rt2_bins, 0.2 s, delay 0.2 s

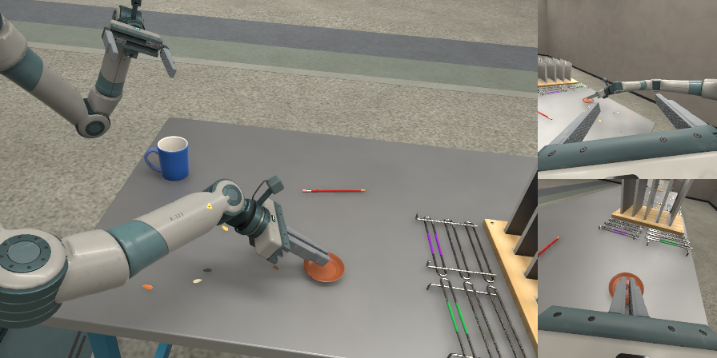R 887 -145 43, 80 9 -59, 11 -99 0, 7. L 471 208 303, 37 -93 -9, -84 -37 38, 128. Camera 736 -791 703, 4 81 -58, 100 -1 6

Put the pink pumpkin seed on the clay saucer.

0 132 128 125 128 128 128 245 128 128 128 128 128 128 0
